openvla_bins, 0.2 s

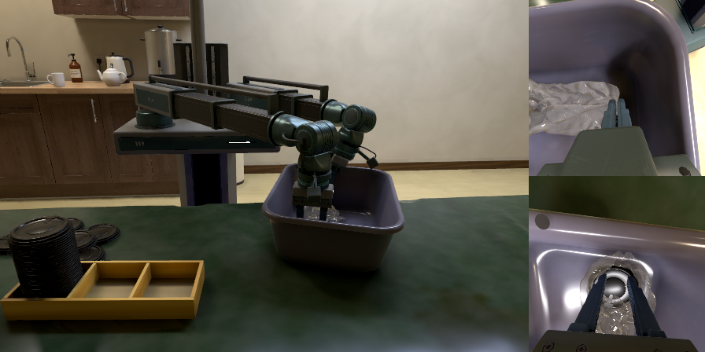R 101 148 749, 0 94 35, -98 -8 20, 34. L 154 63 937, -36 87 34, 21 -28 94, 2. Camera 426, 1 -94 -35

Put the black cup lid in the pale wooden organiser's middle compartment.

128 128 128 128 128 128 108 126 121 122 122 119 147 0
